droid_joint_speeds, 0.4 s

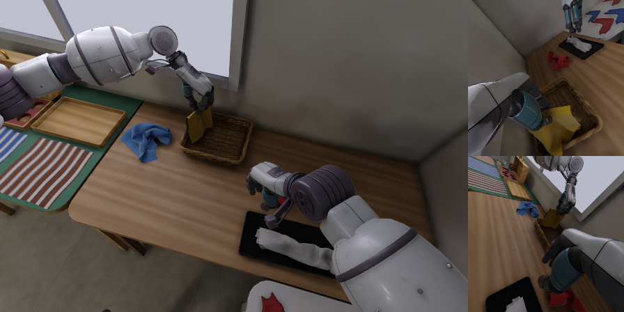R joints 114 69 -88 125 85 -52 3, 611 -194 192, 0 0 -100, 59 81 -1, 31, tips 21 32 153, 30 84 155, 6 84 155. L joints 105 40 -72 78 102 -69 -46, 838 151 175, 0 2 -100, -21 98 2, 0, tips 21 -46 153, 31 -63 155, 6 -60 154. Torso joints 410. Base. Camera 313 -221 777, 54 22 -81, 46 -89 7

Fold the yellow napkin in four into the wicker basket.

[0.00, 0.00, 0.00, 0.00, 0.00, 0.00, 0.00, 0.74, 0.000, 0.000, 0.000, 0.000, 0.000, 0.000, 0.000, 0.000, 0.000, 0.01, -0.14, -0.07, -0.08, -0.13, -0.02, 0.08, 1.00, 0.000, 0.000, 0.000, 0.000, 0.000, 0.000, 0.000, 0.000, 0.000, 0.000, 0.000, 0.000, 0.000]
